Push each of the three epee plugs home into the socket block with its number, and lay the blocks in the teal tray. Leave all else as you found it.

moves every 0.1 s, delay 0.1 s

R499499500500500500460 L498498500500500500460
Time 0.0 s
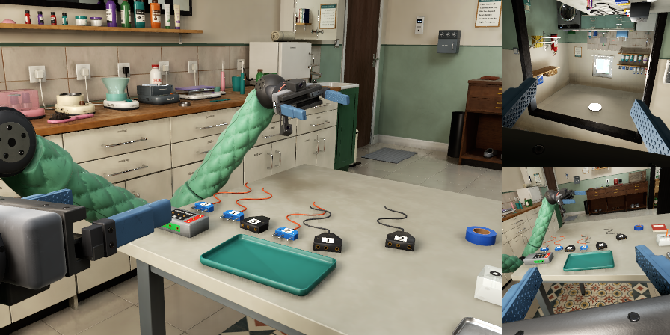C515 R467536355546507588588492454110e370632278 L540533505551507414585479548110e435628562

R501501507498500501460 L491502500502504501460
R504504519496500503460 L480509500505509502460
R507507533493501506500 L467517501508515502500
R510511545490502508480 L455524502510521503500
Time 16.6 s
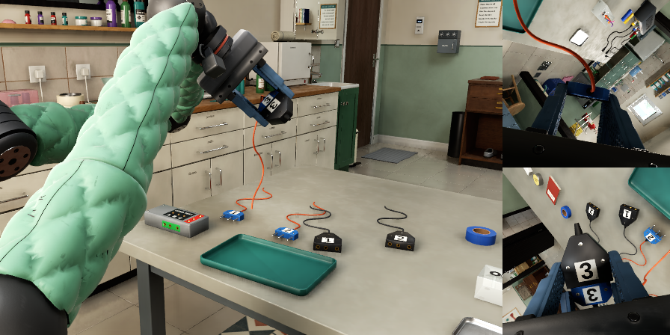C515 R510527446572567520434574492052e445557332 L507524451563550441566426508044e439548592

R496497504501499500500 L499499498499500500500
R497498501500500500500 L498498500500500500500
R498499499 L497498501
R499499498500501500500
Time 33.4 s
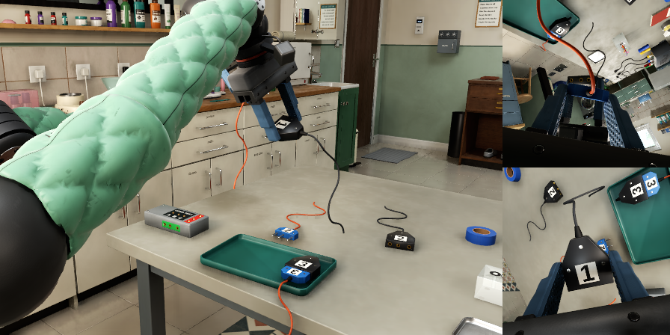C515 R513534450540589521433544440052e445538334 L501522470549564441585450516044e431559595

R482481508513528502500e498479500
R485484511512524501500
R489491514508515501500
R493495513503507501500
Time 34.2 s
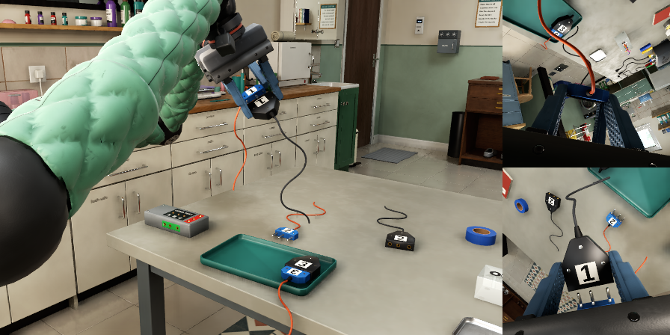C515 R505527457547586520415550484052e445531336 L500522469549564441585450516044e432558595

hold
hold
hold
hold
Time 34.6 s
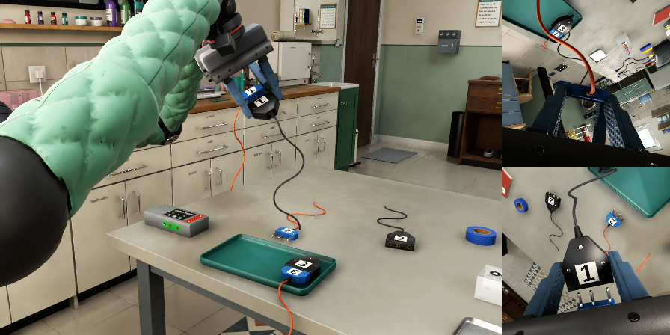C515 R505527457547586520415550483052e445531336 L500522469549564441585450516044e432558595

hold
hold
hold
hold
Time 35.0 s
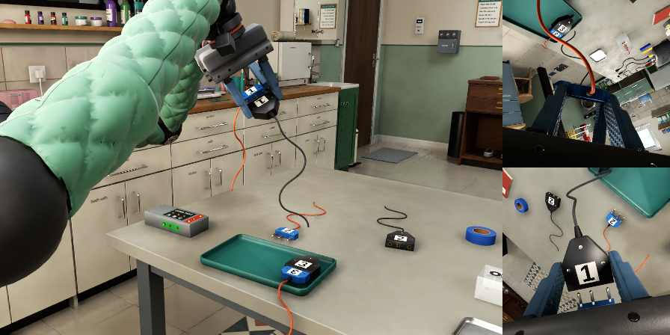C515 R505527457547586520415550483052e445531336 L500522469549564441585450516044e432558595

hold
hold
hold
hold
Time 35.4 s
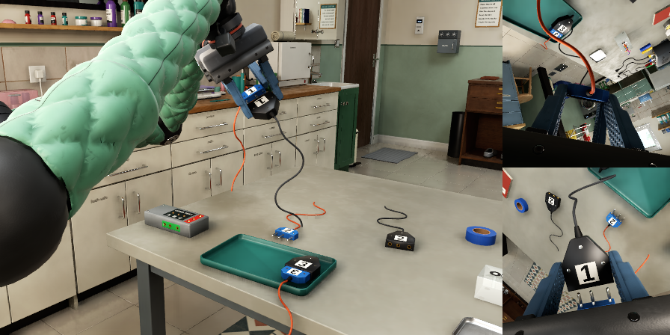C515 R505527457547586520415550483052e445531336 L500522469549564441585450516044e432558595

hold
hold
hold
hold
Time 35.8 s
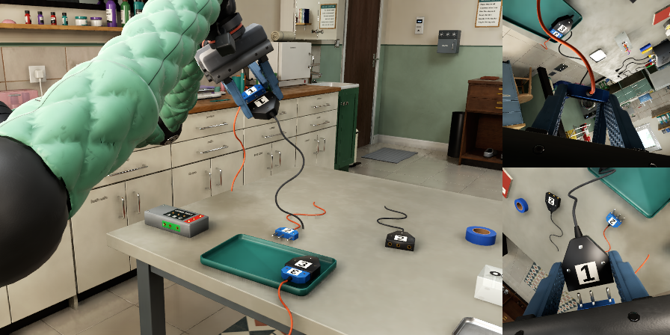C515 R505527457547586520415550483052e445531336 L500522469549564441585450516044e432558595

hold
hold
hold
hold
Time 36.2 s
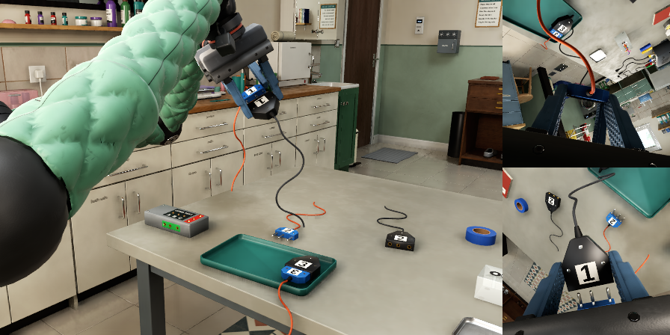C515 R505527457547586520415550483052e445531336 L500522469549564441585450516044e432558595

hold
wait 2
L499498497500499500500
L499499494500498499500
L500499493
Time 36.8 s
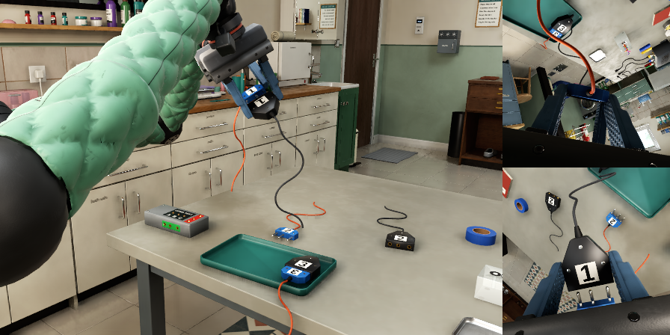C515 R505527457547586520415550483052e445531336 L500522468550564442585450517044e432557595

L501499494
R498498500 L501500493
R498498501 L501501492
R497497502501500500500 L502501492
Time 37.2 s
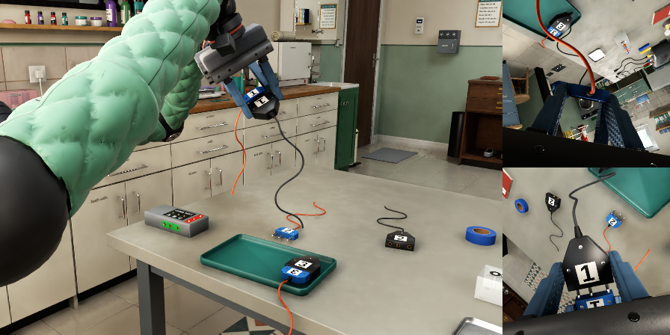C515 R505527457547586520415550484052e445531336 L501523465551564442584449518044e433555594

R496496504502499500500 L502501491499501500500
L502501491
R496496505 L502502491
R495496506502498500500 L502502491498501499500
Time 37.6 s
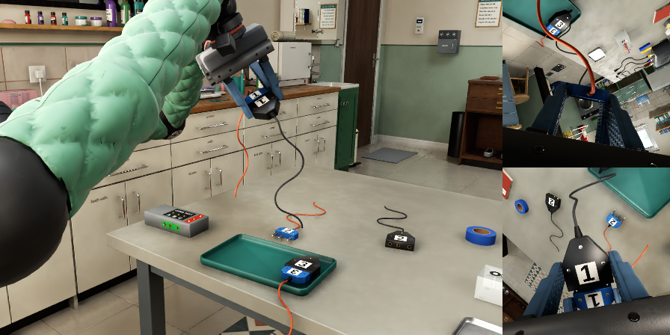C515 R505527457547586520415550484052e445531336 L502523463551564442584450518044e434553594

R494496507 L501502491
L501502492
hold
R495496505502499500500 L500500495499501500500
R496497503501500500500 L498499498500500500500
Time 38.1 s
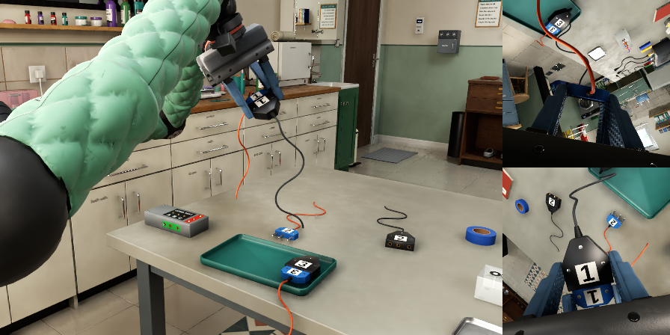C515 R505527457547586520415550484052e445531336 L502524462551564442584449518044e435553594

R497498501 L498498500
R499499499500500500500 L498498501501500500500
R499499498 L498498501
hold
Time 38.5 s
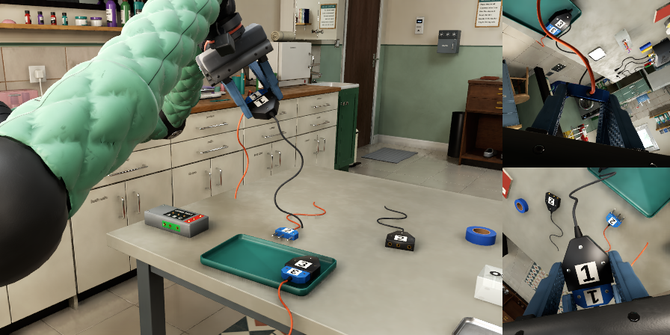C515 R505527457547586520415550484052e445531336 L502524463551564442584449518044e435553594

hold
hold
L498497501500500500515
hold
hold
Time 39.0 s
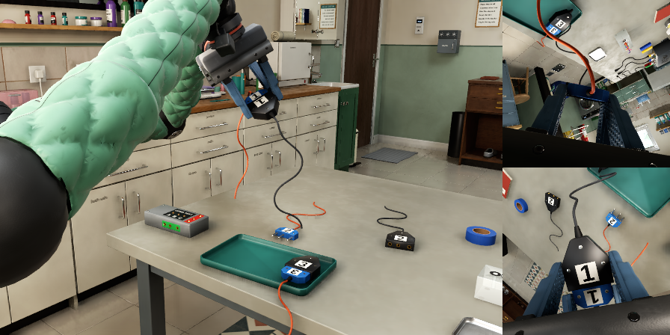C515 R505527457547586520415550484052e445531336 L502524463550564442585450518047e435553594

hold
L498498500
hold
L496495505
L493490515
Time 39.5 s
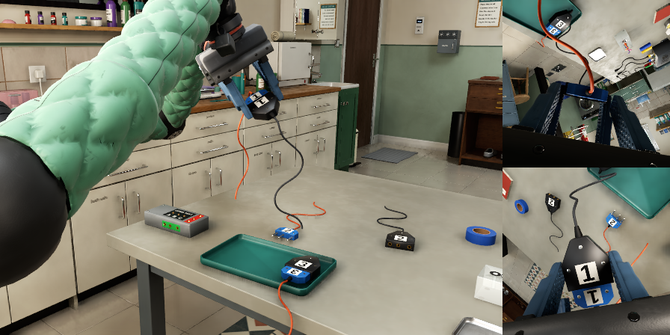C515 R505527457547586520415550484052e445531336 L502523463550564442585450518059e435553594

R497498497498496500500 L499493526504500500500
R495498493494489500500 L513502534509500500500e492508503
R492499487491480500500 L528513532515500501510e498495501
R489501483488472500500 L539524522520500502500
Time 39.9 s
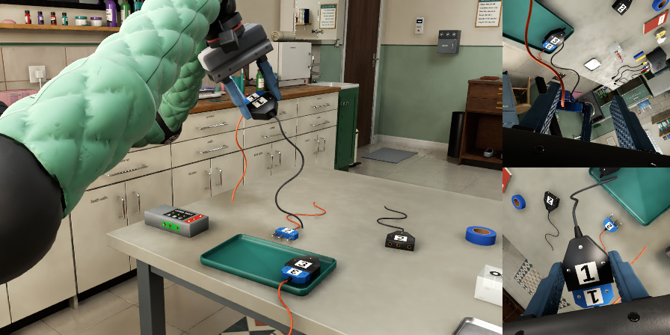C515 R504527455544587520418548471052e445530335 L505523476550569448585448513059e432557595

R488503479487467499500 L544530509523500503500
R487505479487465499500 L545533502523500503500
R487509482487464500500e497510487 L545533497523501503500
R488514487488463500500e499515492 L544533494523502504500
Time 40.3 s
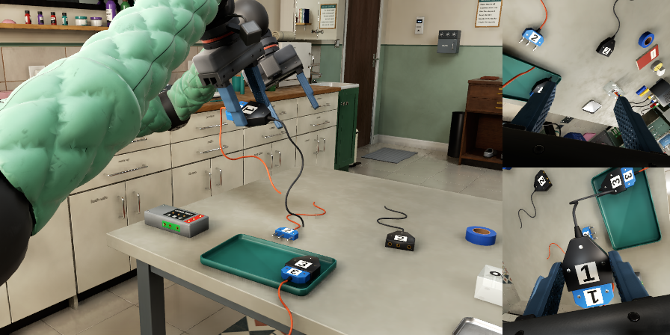C515 R500529447536591522440541431052e442530326 L522535480547583470587450498069e439547592

R490518491490462499500 L543534491523502505500
R492521495491461499500 L543534488523502506500
R493523498492461498500 L541533484523502507500
R495522501493462498500 L539531483522502507500
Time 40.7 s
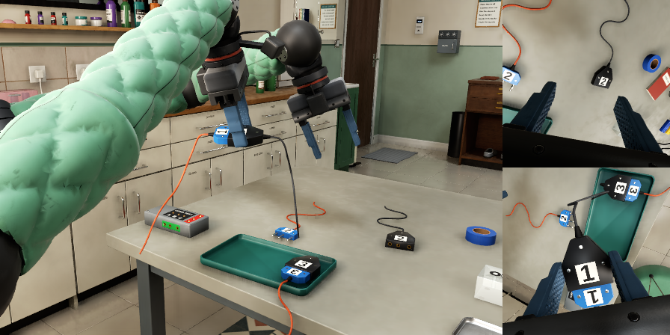C515 R496538443524594524489527404052e441535322 L542551476539592498590461479069e454529580

R495522502494462498500 L538531481522502508500
R495522503495461498500e503522507 L537532479522503509500
R495522503497462498500e504523509 L533530477520503509500e543464432
R496521504498462498500e503522510 L529527478518502508500e538466431
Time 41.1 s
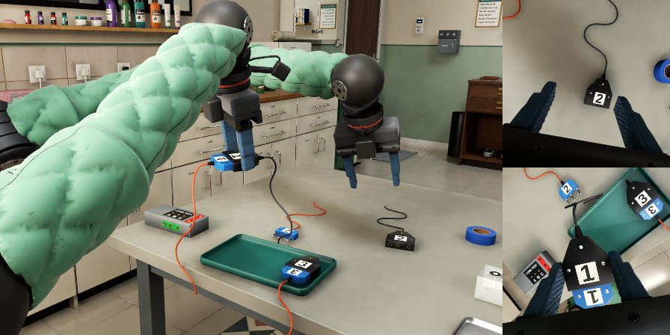C515 R495548444512596526545518412052e442542323 L559565468528592528592482466069e472512558

R496525505499468498500 L522520481513501506500e530475440
R496539508499479498500 L514519485508501504500e522484452
R497547509500489499500 L507513491504501502500e513489468
R498550510 L502504496
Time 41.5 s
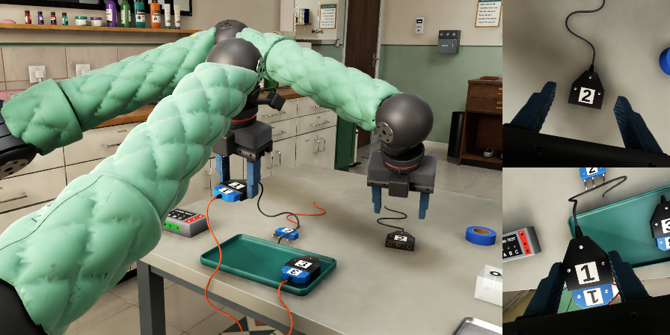C515 R494565447502596526581514443052e443552325 L570577460519587546593500462069e484500534

R498544508
R498533506 L498498499
R498522503
R499508501 L499498499
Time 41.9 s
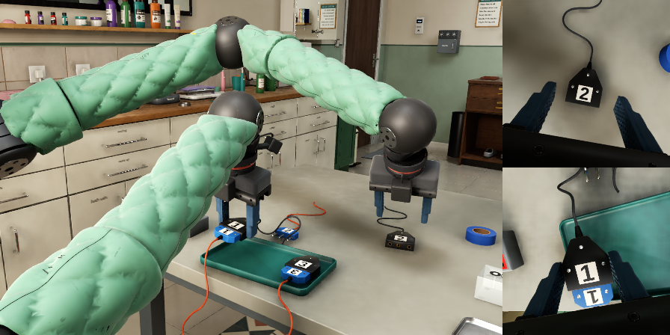C515 R493583450501596527582515444052e442563326 L571578459519586547592500462069e485498531

hold
hold
hold
hold
